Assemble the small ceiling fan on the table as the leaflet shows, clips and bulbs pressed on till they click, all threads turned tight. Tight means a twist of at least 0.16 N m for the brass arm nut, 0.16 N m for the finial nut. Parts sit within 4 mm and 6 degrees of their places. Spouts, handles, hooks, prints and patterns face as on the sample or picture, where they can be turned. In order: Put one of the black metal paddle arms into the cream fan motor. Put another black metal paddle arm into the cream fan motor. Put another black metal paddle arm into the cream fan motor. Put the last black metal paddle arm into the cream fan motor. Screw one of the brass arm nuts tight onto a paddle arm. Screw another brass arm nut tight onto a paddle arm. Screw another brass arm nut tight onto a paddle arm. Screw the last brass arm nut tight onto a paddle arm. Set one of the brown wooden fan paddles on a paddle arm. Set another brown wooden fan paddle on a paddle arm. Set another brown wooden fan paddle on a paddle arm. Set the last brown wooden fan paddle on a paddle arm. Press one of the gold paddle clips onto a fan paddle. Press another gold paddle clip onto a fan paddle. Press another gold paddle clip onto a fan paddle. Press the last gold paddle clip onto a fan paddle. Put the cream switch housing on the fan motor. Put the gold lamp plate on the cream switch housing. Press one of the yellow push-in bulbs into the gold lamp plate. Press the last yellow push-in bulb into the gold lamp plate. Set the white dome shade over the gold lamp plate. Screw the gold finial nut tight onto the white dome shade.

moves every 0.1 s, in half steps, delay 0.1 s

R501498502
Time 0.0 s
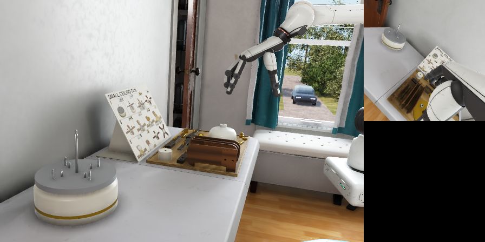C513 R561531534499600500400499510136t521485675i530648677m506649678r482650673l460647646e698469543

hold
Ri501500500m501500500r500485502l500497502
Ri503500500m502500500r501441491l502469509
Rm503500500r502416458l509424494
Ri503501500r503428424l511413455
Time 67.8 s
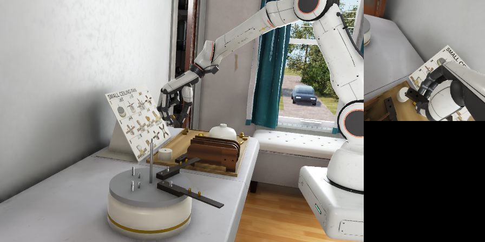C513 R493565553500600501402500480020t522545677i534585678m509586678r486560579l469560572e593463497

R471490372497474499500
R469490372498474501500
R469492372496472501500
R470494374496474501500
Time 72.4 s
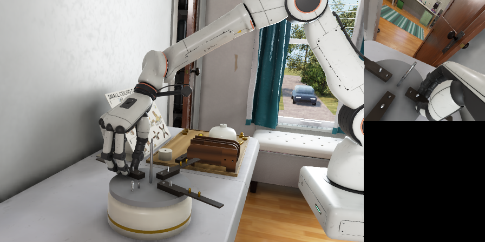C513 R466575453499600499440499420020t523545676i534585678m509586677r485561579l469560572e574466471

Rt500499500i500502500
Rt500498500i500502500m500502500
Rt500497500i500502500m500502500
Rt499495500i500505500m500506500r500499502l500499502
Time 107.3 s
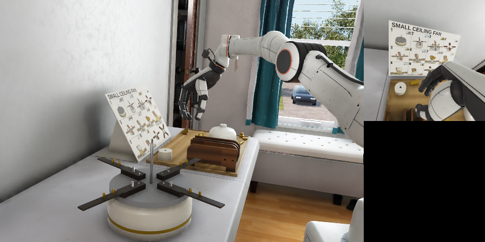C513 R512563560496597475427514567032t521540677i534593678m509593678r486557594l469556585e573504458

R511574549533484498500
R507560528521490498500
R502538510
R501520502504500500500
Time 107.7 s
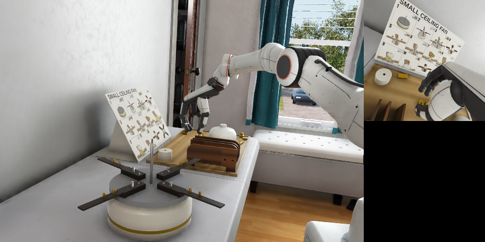C513 R514578572500600499418501557032t521540677i534593678m509593678r486557594l469556585e574506459

hold
hold
hold
hold
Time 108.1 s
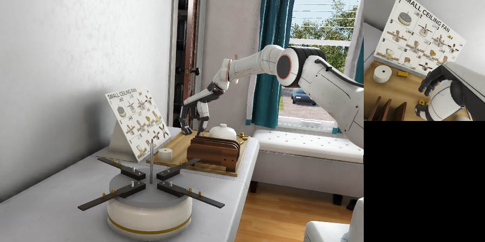C513 R514581573500600500418500557032t521540677i534593678m509593678r486557594l469556585e574506459

hold
hold
R499498496
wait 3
B499496500
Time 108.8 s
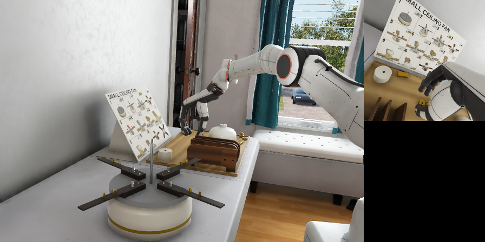C513 R514581573500600501418500557032t521540677i534593678m509593678r486557594l469556585e574506459

B497487500
B495479500
B495481500
B498491500
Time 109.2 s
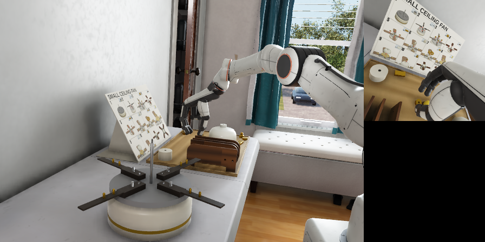C513 R515581577500600501418500557032t521540677i534593678m509593678r486557594l469556585e575506464

hold
hold
hold
hold
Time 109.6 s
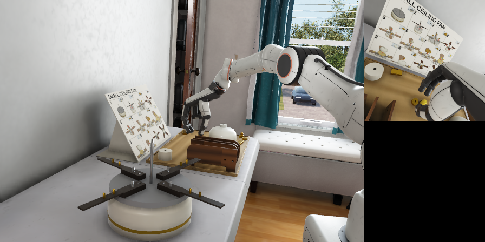C513 R516581579500600501418500557032t521540677i534593678m509593678r486557594l469556585e576506466

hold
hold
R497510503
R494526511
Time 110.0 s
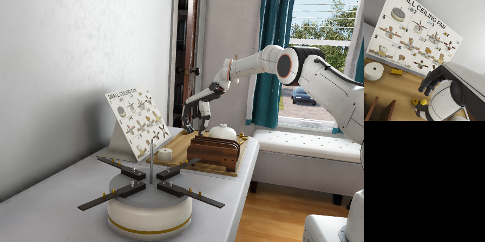C513 R516581580500600500418500557032t521540677i534593678m509593678r486557594l469556585e576506466

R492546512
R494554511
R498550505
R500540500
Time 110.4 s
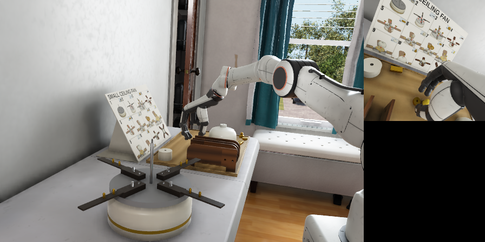C513 R514590582500600500418500557032t521540677i534593678m509593678r486557594l469556585e575515469

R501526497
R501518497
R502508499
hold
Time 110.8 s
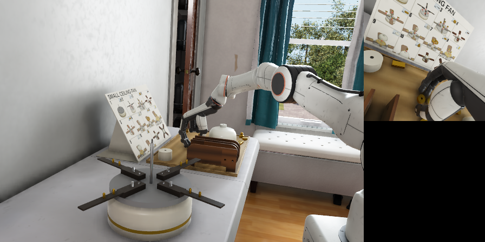C513 R514597583500600500418500557032t521540677i534593678m509593678r486557594l469556585e575518470

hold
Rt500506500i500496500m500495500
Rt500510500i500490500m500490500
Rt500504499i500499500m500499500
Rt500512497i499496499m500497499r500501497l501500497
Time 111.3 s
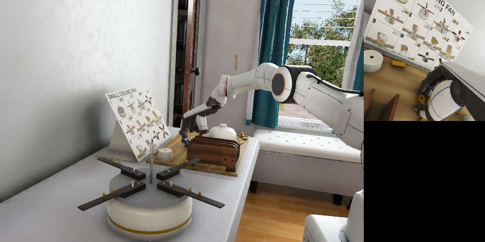C513 R515597583501600500418500557026t522541677i534589678m509589678r486557594l469556585e575518470

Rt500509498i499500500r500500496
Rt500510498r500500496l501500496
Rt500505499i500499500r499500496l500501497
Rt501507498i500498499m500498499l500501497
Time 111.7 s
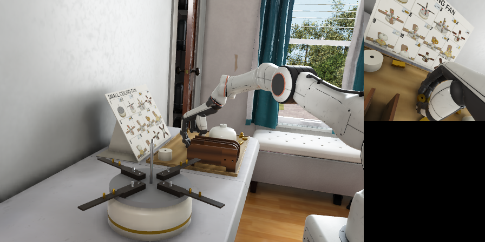C513 R515597583501600500418500557020t521546676i533587678m509587677r486557590l470556581e575518470

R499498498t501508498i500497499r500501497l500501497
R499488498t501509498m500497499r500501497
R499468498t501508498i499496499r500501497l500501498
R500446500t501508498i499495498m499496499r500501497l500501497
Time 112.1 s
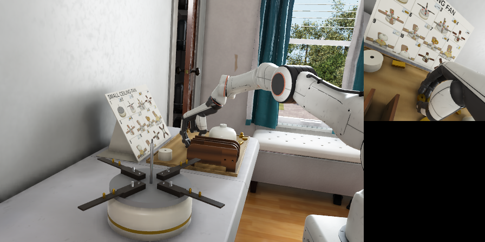C513 R514597583500600500418500557017t521548676i534587678m509587677r486558586l469557578e575518470

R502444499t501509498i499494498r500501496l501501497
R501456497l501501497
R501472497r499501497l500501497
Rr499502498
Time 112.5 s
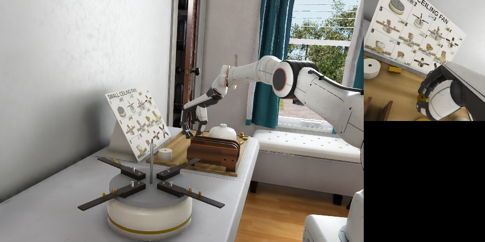C513 R514587583500600501418500557016t521549676i534586677m508586677r486559582l470559574e575515469

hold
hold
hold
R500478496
